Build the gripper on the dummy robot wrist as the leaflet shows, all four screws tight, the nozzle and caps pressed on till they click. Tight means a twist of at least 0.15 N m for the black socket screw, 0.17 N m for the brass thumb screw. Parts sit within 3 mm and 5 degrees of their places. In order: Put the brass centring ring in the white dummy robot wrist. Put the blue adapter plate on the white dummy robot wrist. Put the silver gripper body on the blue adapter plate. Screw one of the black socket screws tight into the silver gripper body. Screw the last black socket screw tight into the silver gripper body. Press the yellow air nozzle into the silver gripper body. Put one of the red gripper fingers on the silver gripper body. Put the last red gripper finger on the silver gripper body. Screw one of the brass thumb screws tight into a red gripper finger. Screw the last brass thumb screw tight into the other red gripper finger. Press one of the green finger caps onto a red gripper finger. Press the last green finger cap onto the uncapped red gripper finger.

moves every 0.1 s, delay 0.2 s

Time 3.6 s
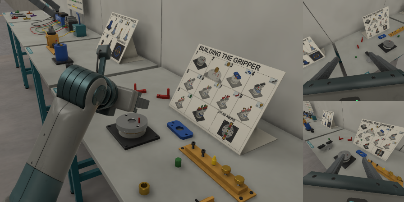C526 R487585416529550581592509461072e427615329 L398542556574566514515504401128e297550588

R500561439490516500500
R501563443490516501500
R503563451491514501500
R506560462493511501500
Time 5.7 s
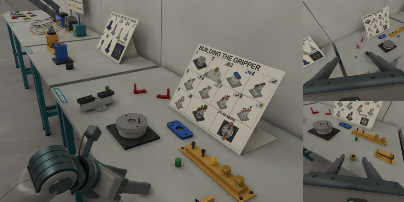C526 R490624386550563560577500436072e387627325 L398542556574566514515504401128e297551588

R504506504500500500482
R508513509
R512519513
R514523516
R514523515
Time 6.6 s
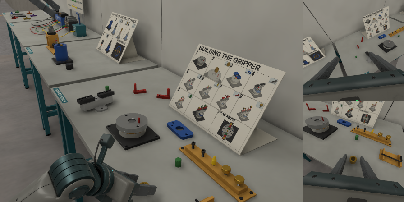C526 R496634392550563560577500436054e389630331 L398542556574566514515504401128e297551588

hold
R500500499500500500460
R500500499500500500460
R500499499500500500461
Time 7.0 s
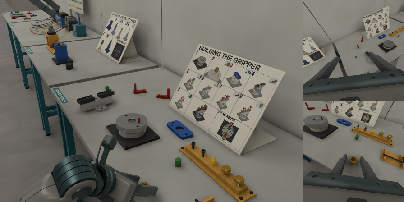C526 R496635393550563560577500436053e390630332 L398542556574566514515504401128e297551588

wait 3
R499494499
R499486501501499500500
R497472511501494500500
R495460524500488500500e537489493
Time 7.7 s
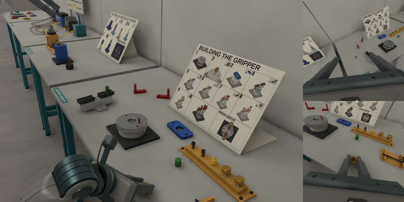C526 R497635393550563560577500436029e390630332 L398542556574566514515504401128e297551588

R491456543500478500500e555484493
R488458557500468500500e568480497
R485465567500461500500e575477503
R483470571500458500500e578475514
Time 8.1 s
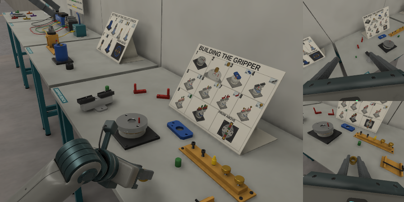C526 R496625399544563564583500444029e399628330 L398542556574566514516504401128e297551588

R482475572500457500500e577476526
R481479573501456500500e575477539
R481484574501456500500e572479551
R481489574501456500500e569477560
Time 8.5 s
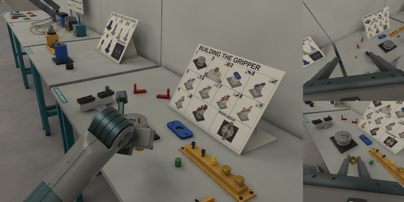C526 R491615421513563576599500483029e422620333 L398542556574566514516504401128e297551588

R482494574501456500500e567471561
R482498573500458499500e564465560
R484505569500463499500e554466559
R487511562500471499500
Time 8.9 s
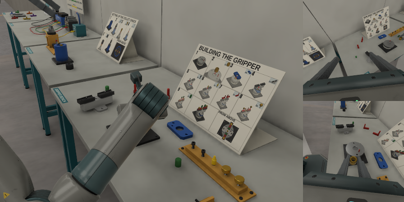C526 R486612444476563574595500530029e444613349 L398542556574566515516504401128e297550588

R491516545501481500500
R494517528
R497513512500496499500
R498508504500499499500
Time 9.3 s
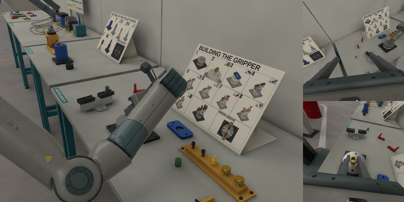C526 R481615464452563561579500562029e459605367 L398542556574566514516504401128e297550588

hold
hold
hold
R500499499
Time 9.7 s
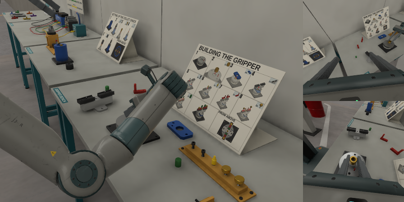C526 R481618467450563559576500564029e459605370 L397542556574566514515504401128e297550588

hold
R500502499
R499506498
R499509499
R499510499
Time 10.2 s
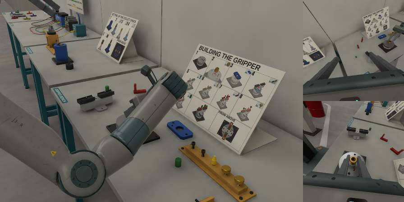C526 R481619468450563559576500565029e459605370 L398542556574566514515504401128e297550588

R499509499
R499508499
hold
R500503499
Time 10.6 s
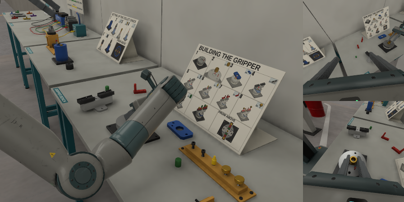C526 R481622468450563559576500565029e458606370 L398542556574566514515504401128e297550588

hold
R500500499
R500500499500500500500
hold
R500500499500500500515
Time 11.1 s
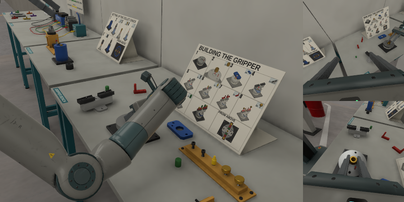C526 R481623468450563559576500565029e457607370 L397542556574566514515504401128e297550588

R500499499500500500511
hold
R499498499
hold
hold
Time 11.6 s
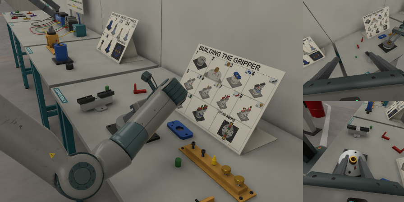C526 R481623468450563559576500565040e458607370 L398542556574566514515504401128e297551588

hold
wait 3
R500495498
R503489496
R509478492499500499500
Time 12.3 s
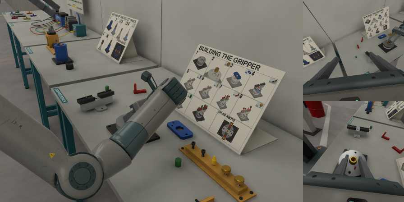C526 R481623468450563559576500565040e458606370 L398542556574566514515504401128e297550588

R517469490497501497500e521472493
R530470492490503492500e530460499
R542476497483506486540
R551486503478508483540
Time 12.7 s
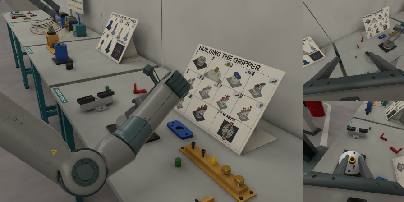C526 R484616466451565558577500564040e460603369 L398542556574566514515504401128e297550588

R555494506475509481540e535445527
R557500508474509481520e531446534
R558504507473509481500
R557509506472509481500
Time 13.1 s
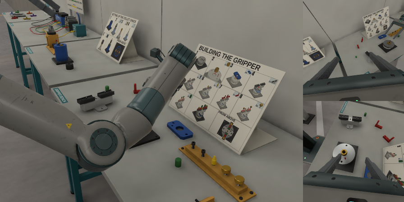C526 R499612467468584544581501558100e471589373 L398542556574566514516504401128e297550588

R555513505472509482500
R549520505473508483500
R541524503476507485500
R528525501483505489500
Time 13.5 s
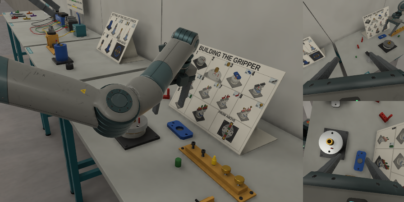C526 R517616469488597519587501550100e478574386 L398542556574566514516504401128e297550588

R516522499490503493500
R507515499
R502509498
hold
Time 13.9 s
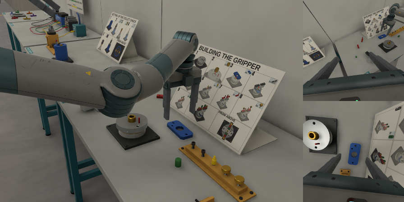C526 R526623470499600501589501545100e478568400 L398543556574566514516504401128e297550588

hold
hold
hold
R499503499
R499508500500500500480
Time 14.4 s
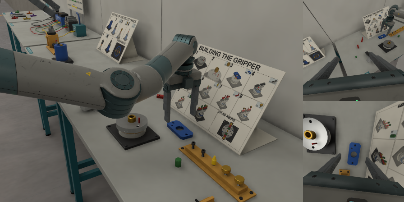C526 R526625470500600500589500545100e478568400 L397542556574566514515504401128e297550588

R500518500
R500525500
R500530500
R500530499500500499500
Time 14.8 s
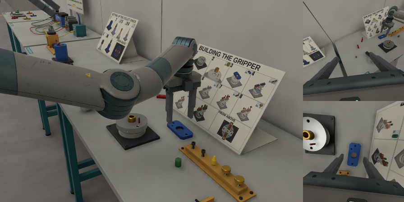C526 R526628470500600500589500545080e478569401 L397542556574566514516504401128e297550588

R500525499
R500517498
R500509499
hold
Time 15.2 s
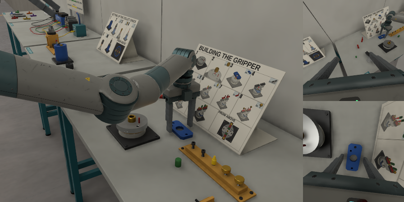C526 R527637470500600500589500545080e476573401 L398542556574566514516504401128e297550588

hold
R499499499500500500460
R499499499500500500460
R499499499500500500460
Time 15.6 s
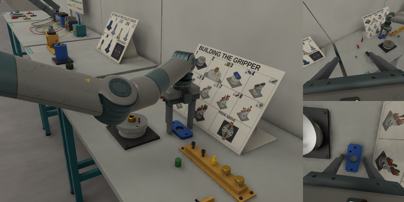C526 R527639470500600500589500545077e476574402 L398542556574566514515504401128e297550588

R499499499500500500490
R499499499500500500490
R499499499500500500490
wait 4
R499494498
R499487498500502500500e500499503
R496475498500512500500
R491465498500526500500
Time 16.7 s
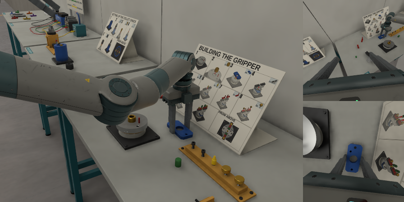C526 R527639470500600500589500545054e476574402 L398542556574566514515504401128e297550588

R484462497500542500500
R480465496500555500500
R475470496500562500500
R472475496500566501500e494515499
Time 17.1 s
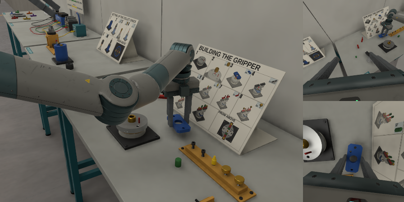C526 R525630470501600500597499525054e476573400 L398542556574566514515504401128e297550588

R469478496500567501500e491520501
R468480496500568501500
R468482495500566500500e493515499
R469483495500564500500e499504493
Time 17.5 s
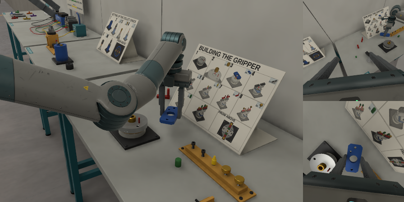C526 R517622469500600500591500458054e475577398 L398542556574566514515504401128e297550588

R469485495500563500500e504496488
R468487495500562501500e507491486
R468489495500562501500e507490486
R468489495500562501500e506491487
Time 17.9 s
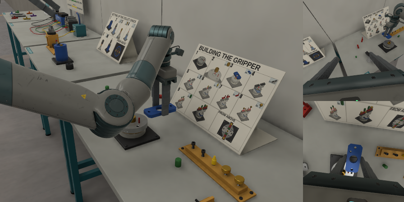C526 R507617468501600500542500409054e474581396 L398542556574566514515504401128e297550588

R467490496500562501500e505492489
R466492496500563501500e504493490
R465495495500562501500e503495490
R463499495500558501500e504492487
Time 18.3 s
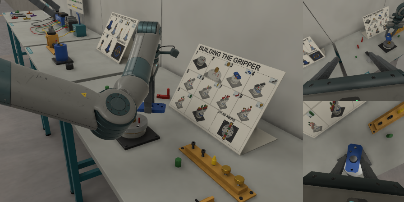C526 R497613467501600500476500403054e475578391 L398542556574566514515504401128e297550588

R465505495500549501500e506488486
R473511496500533501500e506487486
R483513497501518501500e505489488
R492510498e503493492
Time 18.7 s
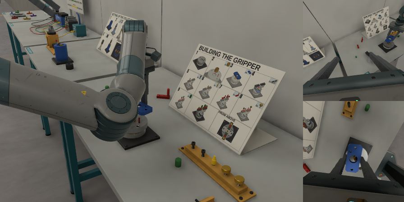C526 R486613466501600500423501436054e477576387 L398542556574566514515504401128e297550588

R497505498500503501500e502496496
hold
hold
hold
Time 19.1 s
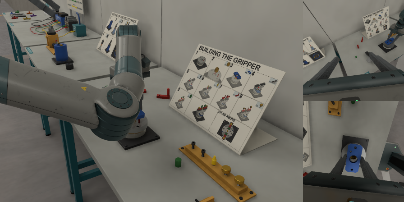C526 R482617466500600500414500449054e478574384 L398542556574566514515504401128e297550588

R500502499e501498498
R501505498501499500500e502495496
R501508498e502495495
R500510498e502495495
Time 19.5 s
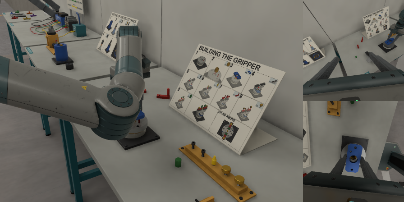C526 R482617466500600500414500450054e478573384 L398542556574566514515504401128e297550588

R499510499
R499510499
R500509499
R500510499
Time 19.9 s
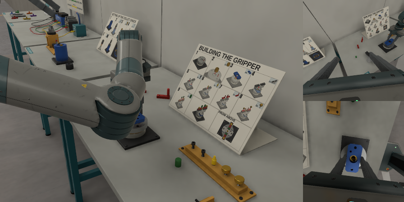C526 R482620466500600500414500449054e479572382 L398542556574566514515504401128e297550588

R500510498
R500509498
R500506499
R500503499
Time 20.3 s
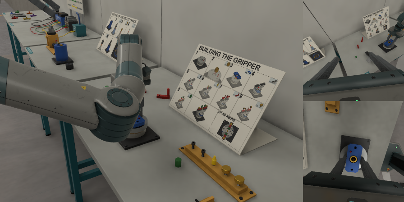C526 R482624466500600500414500449054e478573382 L397542556574566514515504401128e297550588

hold
hold
R499500499500500500514
R499499499500500500512
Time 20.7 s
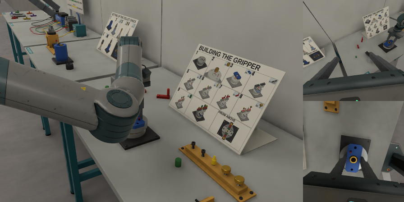C526 R482625466500600500414500449054e478574382 L397542556574566514516504401128e297550588

hold
hold
hold
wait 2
R500494499
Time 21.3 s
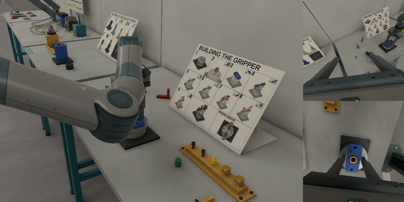C526 R482625466500600500414500449066e478574382 L398542556574566514515504401128e297550588

R499487500
R495474505501498500500e508477506
R488465513501493500540e511464514
R477463528500480500540e512454529
R466467541500466500540e509454542
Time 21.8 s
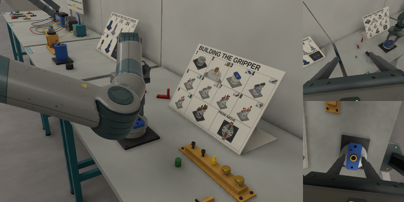C526 R482621467500600500414500448068e479572383 L398542556574566514515504401128e297550588

R458474551500454500500
R456480554500448500500
R454486556500446500500
R454490556500445500500
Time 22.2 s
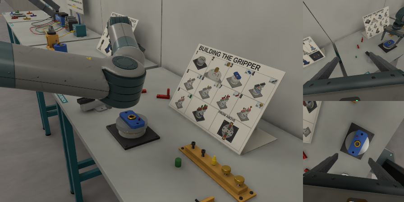C526 R472611479500600500438500422123e482558393 L397543556574566514516504401128e297550588

R454496557501445500500
R454500557501445500500
R454506557501445500500
R454512555501446500500
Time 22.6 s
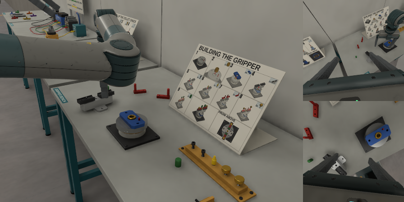C526 R458608497500600499493499400123e478554413 L398542556574566514516504401128e297550588

R459520550501452500500
R465527542501460499500
R476528529501473500500
R485525517501484500500
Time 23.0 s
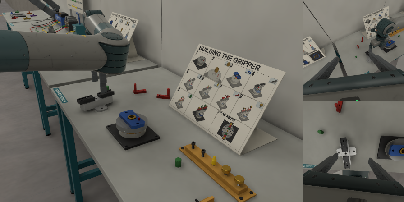C526 R444613515500600499547499412123e470553432 L397543556574566514516504401128e297550588

R493516507
hold
R499502500
hold
